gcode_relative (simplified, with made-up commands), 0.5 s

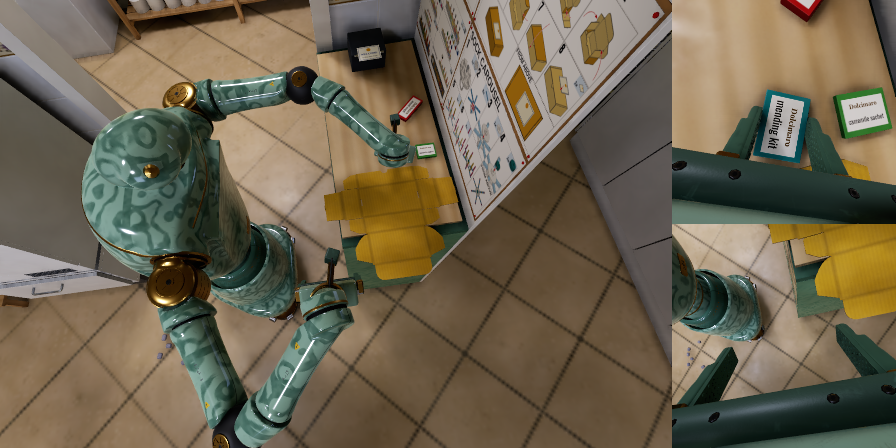R 419 -264 180, -1 42 -91, 100 0 -1, 110. L 665 145 27, 21 49 -84, 92 -40 0, 48. Base. Camera 469 -402 911, -2 35 -93, 99 -12 -7

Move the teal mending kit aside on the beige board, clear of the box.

T2 G91 G1 X-34.5 Y74.1 Z41.1 A-0.1 B-0.2 C-0.2 S42.6
